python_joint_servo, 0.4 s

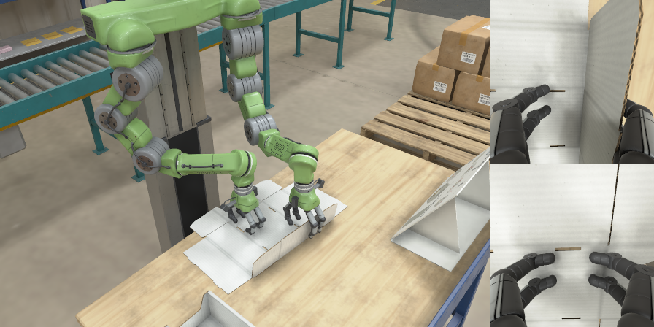R joints -31 -39 60 79 137 124 -13, 334 -43 821, 0 0 -100, -100 -1 0, 45, tips 18 -30 131, 18 31 131, -18 31 131, -18 -31 131. L joints -18 -3 39 72 130 134 -31, 493 69 854, 4 0 -100, 100 1 4, 70, tips 18 44 146, 18 -42 145, -18 -42 145, -18 44 146. Torso joints 742. Base. Camera 1193 -727 1839, -64 52 -57, 66 75 -5
right.servo_j([-0.547, -0.673, 1.043, 1.380, 2.383, 2.173, -0.219])
right.gripper.move(0.045)
right.move_thumb(0.018, -0.030, 0.131)
right.move_index(0.018, 0.031, 0.131)
right.move_middle(-0.018, 0.031, 0.131)
right.move_ring(-0.018, -0.031, 0.131)
left.servo_j([-0.310, -0.047, 0.674, 1.255, 2.267, 2.331, -0.547])
left.gripper.move(0.070)
left.move_thumb(0.018, 0.044, 0.146)
left.move_index(0.018, -0.042, 0.145)
left.move_middle(-0.018, -0.042, 0.145)
left.move_ring(-0.018, 0.044, 0.146)
torso.move(0.742)
base.move(0.000, 0.000, 0.000)

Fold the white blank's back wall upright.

right.servo_j([-0.548, -0.701, 1.085, 1.393, 2.349, 2.227, -0.246])
right.gripper.move(0.049)
right.move_thumb(0.018, -0.030, 0.132)
right.move_index(0.018, 0.034, 0.134)
right.move_middle(-0.018, 0.034, 0.133)
right.move_ring(-0.018, -0.033, 0.132)
left.servo_j([-0.306, -0.019, 0.590, 1.248, 2.341, 2.210, -0.472])
left.move_thumb(0.018, 0.043, 0.145)
left.move_index(0.018, -0.043, 0.145)
left.move_middle(-0.018, -0.043, 0.145)
left.move_ring(-0.018, 0.046, 0.146)
